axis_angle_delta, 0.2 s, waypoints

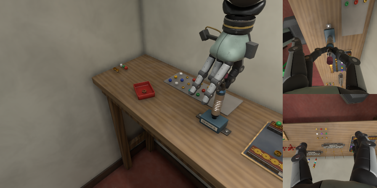R 477 -467 256, 0 0 -100, 0 100 0, 126, tips 0 -75 145, 23 74 147, 0 74 147, -23 74 147. L 628 32 155, 0 0 -100, 97 -25 0, 10, tips 0 15 144, 23 -84 143, 0 -13 146, -23 -82 144. Base. Camera 220 -122 442, 50 61 -61, 74 -67 -7

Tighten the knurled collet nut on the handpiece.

right position: -0.1 0.0 0.0
left position: -0.1 0.0 0.2; rotation: 0.00 0.00 -1.00 14.0; gripper: 0.0; thumb: 0.0 -1.9 -0.9; index: 0.0 -0.4 -0.3; middle: 0.0 2.7 -1.4; ring: 0.0 0.0 0.0
base: 0.0 0.0 0.0
